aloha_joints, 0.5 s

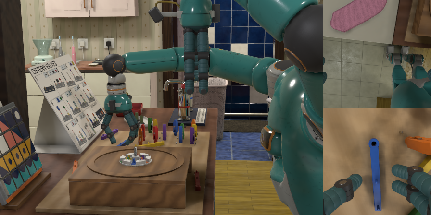R joints 106 74 -76 79 100 -91 -133, 574 -334 38, -6 1 -100, -95 29 6, 37, tips 0 -28 146, 12 26 146, -12 26 146. L joints 168 94 -96 108 -48 116 -35, 345 296 324, 0 0 -100, 0 -100 0, 126, tips 0 75 145, 12 -74 147, -12 -74 147. Torso joints 393. Base. Camera 353 1223 466, 6 -98 -20, -100 -6 -2
[2.933, 1.640, -1.680, 1.886, -0.840, 2.026, -0.611, 1.00, 0.000, 0.075, 0.145, 0.012, -0.074, 0.147, -0.012, -0.074, 0.147, 1.856, 1.289, -1.324, 1.384, 1.749, -1.595, -2.325, 0.30, 0.000, -0.028, 0.146, 0.012, 0.026, 0.146, -0.012, 0.026, 0.146, 0.393, 0.000, 0.000, 0.000]

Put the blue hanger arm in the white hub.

[2.936, 1.639, -1.678, 1.883, -0.839, 2.029, -0.611, 1.00, 0.000, 0.075, 0.145, 0.012, -0.074, 0.147, -0.012, -0.074, 0.147, 1.870, 1.290, -1.369, 1.390, 1.757, -1.563, -2.324, 0.30, 0.000, -0.028, 0.145, 0.012, 0.027, 0.146, -0.012, 0.027, 0.146, 0.391, 0.000, 0.000, 0.000]
